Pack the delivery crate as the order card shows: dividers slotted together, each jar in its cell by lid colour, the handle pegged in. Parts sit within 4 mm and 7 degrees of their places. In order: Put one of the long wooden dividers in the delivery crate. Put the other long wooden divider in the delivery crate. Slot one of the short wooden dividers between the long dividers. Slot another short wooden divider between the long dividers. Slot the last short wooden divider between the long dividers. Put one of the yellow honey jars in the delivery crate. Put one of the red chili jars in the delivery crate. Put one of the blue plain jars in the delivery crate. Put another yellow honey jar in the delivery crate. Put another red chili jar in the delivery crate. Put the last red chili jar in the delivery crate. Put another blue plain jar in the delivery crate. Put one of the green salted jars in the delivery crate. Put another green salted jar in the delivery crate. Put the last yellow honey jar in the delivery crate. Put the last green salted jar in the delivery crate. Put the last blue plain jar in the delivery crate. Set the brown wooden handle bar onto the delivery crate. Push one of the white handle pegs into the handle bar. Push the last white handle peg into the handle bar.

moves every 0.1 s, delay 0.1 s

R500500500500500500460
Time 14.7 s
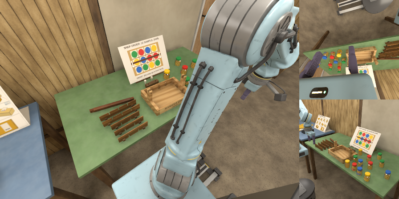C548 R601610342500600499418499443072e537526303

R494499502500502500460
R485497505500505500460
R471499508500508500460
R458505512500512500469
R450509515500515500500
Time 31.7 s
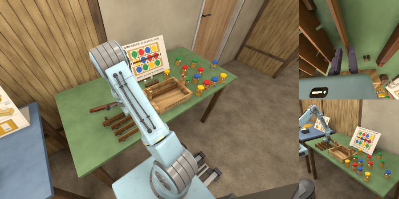C548 R460686377500600500443500582006e468562340

hold
hold
hold
hold
R500486500
R500471500
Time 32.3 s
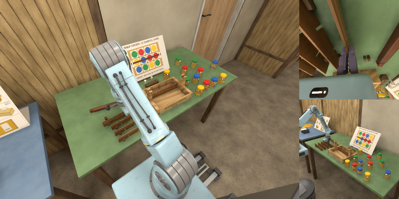C548 R460683377500600500443500582003e469561338

R500458500
R501450501
R503446502
R507447504
R517450509499501499500
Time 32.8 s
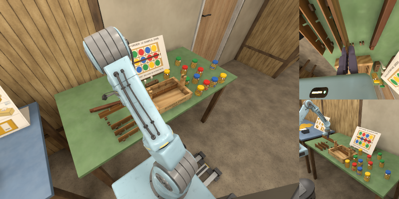C548 R461657378500600500443500582003e475546325

R528456514498501498500
R538470519496501497500
R545481523495501497500
R548491525495501497500
R550497526496501497500
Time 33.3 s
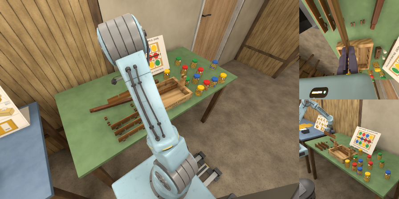C548 R482641389504600493445508583003e486541327

R550501525496501497500
R550502525496501497500
R551505525496501497500
R550507525496501497500
R550508525496501497500
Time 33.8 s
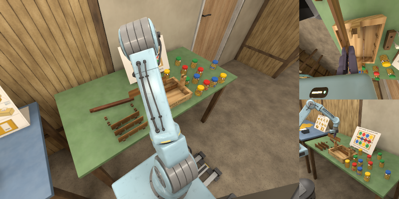C548 R509643402509598485447518583003e495549342

R549510524496501497500
R548512523496501497500
R546514523497501498500
R539519519497501498500
R530524515498501498500
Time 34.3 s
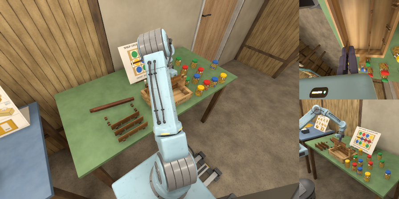C548 R534650414513596477449526582003e506562357

R519530510499500498500
R512532506
R506529502500500500500
R501524500
R499515500
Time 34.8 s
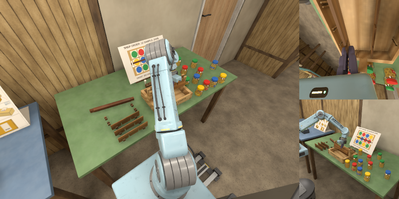C548 R540666417514596476450528582003e509573365

R499506500
hold
hold
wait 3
R501505500
R501510500499500500500
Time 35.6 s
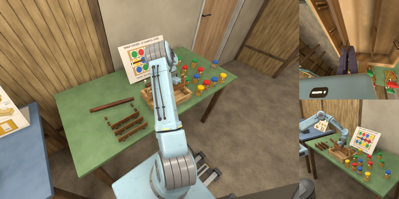C548 R540668417514596476450528582003e509574366

R501510500
R501506500
R499503499
R498503499
R499504500
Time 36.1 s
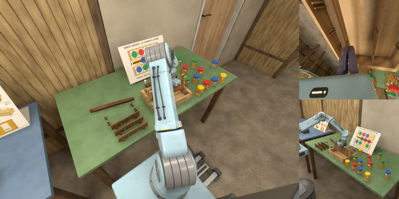C548 R540672417515596475450529582003e509576367

R501505500
R501505500
R500505500
R499504502502500502500
R499504502505500503500
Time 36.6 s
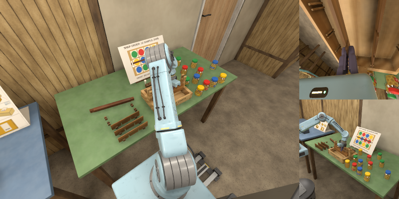C548 R540674417514596475450528582003e510577367

R501503499509500505500
R501501498513500508500
R502501497513500508500
R502501497511500507500
R501500497507500504500
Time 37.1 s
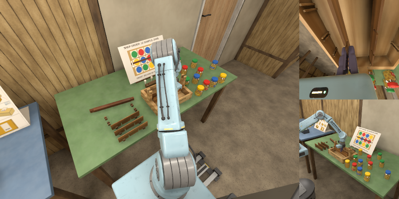C548 R541675416503600494448506585003e517568363

R501500498503500502500
hold
hold
hold
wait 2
R500505500
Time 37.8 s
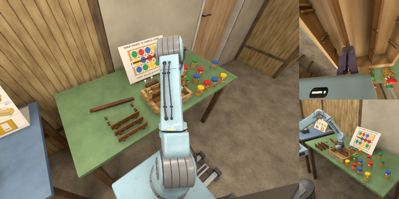C548 R541675416500600499448501585003e519567362

R500509500
R500513500
R500514500
R500513500
R500511500
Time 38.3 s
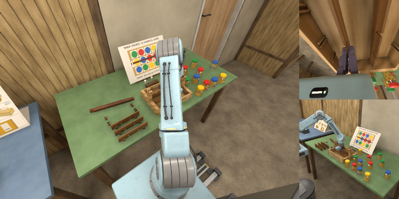C548 R541681416500600499448501585003e520571365

R500507500
R500504500500500500510
hold
hold
hold
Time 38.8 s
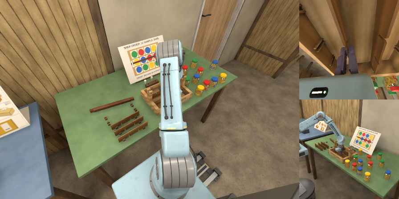C548 R541684416500600499447501585012e520572365

hold
hold
R500499500
R499496501
R499486501
R499474501
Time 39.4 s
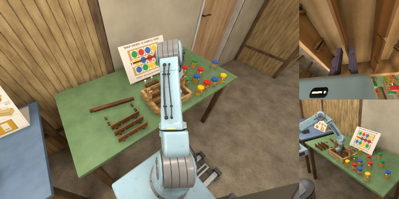C548 R541681416500600499448501585016e519571364

R498462499
R493455496500500500504
R485455490
R476459485
R467469479500499500500
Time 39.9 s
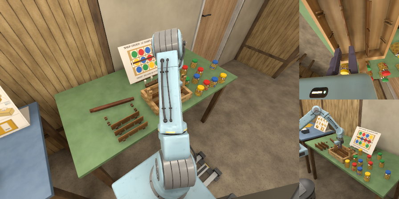C548 R536661413500600499448501585020e516559356

R462479475
R458487472
R456492471499499500500e481482476
R455497471
R456500471500499500500
